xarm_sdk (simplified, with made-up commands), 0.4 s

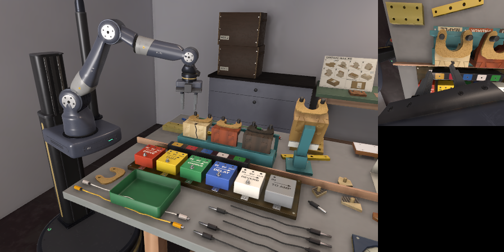R 512 288 209, -1 0 -100, 85 53 -1, 44. Base. Camera 1209 -582 578, -58 72 -38, 78 63 1
arm.set_servo_cartesian([511.7, 287.5, 208.7, -179.5, -0.3, 121.9])
arm.set_gripper_position(339)
base.move(0.0, 0.0, 0.0)

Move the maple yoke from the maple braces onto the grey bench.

arm.set_servo_cartesian([551.4, 359.6, 186.8, -179.5, -0.5, 114.1])
